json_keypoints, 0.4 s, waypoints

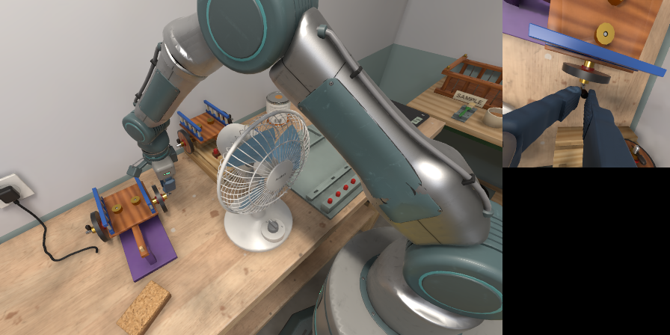R 671 109 106, 19 -2 -98, 94 -27 19, 11. Base. Camera 131 303 658, 49 -52 -70, -75 -66 -4
{"arm": {"points": [648.3, 111.4, 224.2, 656.6, 113.1, 103.5, 685.5, 104.8, 109.3]}, "base": [0.0, 0.0, 0.000]}

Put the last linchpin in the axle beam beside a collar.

{"arm": {"points": [649.7, 113.7, 220.2, 661.5, 114.5, 100.0, 688.2, 106.7, 105.9]}, "base": [0.0, 0.1, 0.000]}
